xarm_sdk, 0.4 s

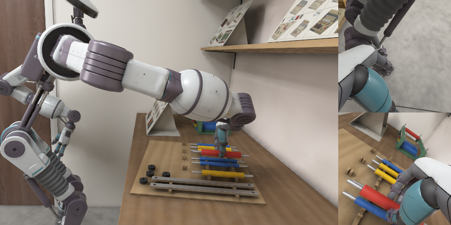R 596 -588 912, 6 12 -99, 45 88 14, 17, tips 22 38 153, 34 76 154, 10 76 154. L -4 355 619, -53 33 -78, -1 92 40, 119, tips 21 14 152, 30 -130 154, 6 -130 154. Base. Camera -14 -1360 1280, 42 88 -23, 91 -42 6
right.set_servo_cartesian([595.6, -587.7, 912.0, 172.0, 0.0, 152.7])
right.set_gripper_position(124)
right.move_thumb(21.5, 37.9, 152.7)
right.move_index(33.7, 75.7, 154.0)
right.move_middle(9.7, 75.5, 154.3)
left.set_servo_cartesian([-4.3, 354.8, 619.2, 153.2, -28.7, -165.6])
left.set_gripper_position(850)
left.move_thumb(21.4, 13.5, 151.9)
left.move_index(29.9, -129.6, 153.6)
left.move_middle(5.8, -130.1, 154.5)
base.move(0.0, 0.0, 0.0)

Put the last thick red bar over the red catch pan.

right.set_servo_cartesian([646.1, -497.1, 937.1, 168.5, 0.2, 153.7])
right.set_gripper_position(17)
right.move_thumb(23.2, 55.5, 146.8)
right.move_index(32.5, 68.0, 151.4)
right.move_middle(8.2, 66.8, 150.7)
left.set_servo_cartesian([-3.9, 354.8, 619.2, 153.2, -28.7, -165.6])
base.move(0.1, -0.1, 0.0)
